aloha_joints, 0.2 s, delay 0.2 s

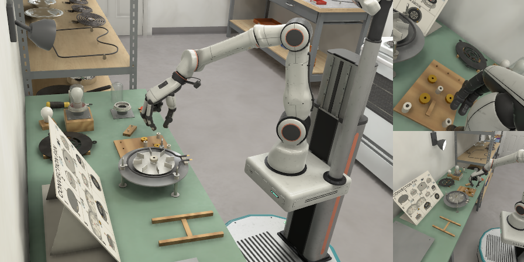R joints 48 3 117 28 43 -75, 483 -316 72, 0 3 -100, 98 -18 -1, 29, tips 21 41 176, 33 91 178, 9 92 178, -14 57 94, -30 55 84. Torso joints 385. Base. Camera 1146 1112 919, -44 -76 -48, -88 47 8
[0.834, 0.046, 2.051, 0.490, 0.744, -1.309, 0.21, 0.021, 0.041, 0.176, 0.033, 0.091, 0.178, 0.009, 0.092, 0.178, -0.014, 0.057, 0.094, -0.030, 0.055, 0.084, 0.385, 0.000, 0.000, 0.000]

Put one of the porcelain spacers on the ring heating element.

[0.836, 0.059, 2.068, 0.526, 0.715, -1.340, 0.22, 0.021, 0.041, 0.177, 0.034, 0.092, 0.178, 0.009, 0.093, 0.178, -0.014, 0.057, 0.094, -0.030, 0.056, 0.084, 0.385, 0.000, 0.000, 0.000]
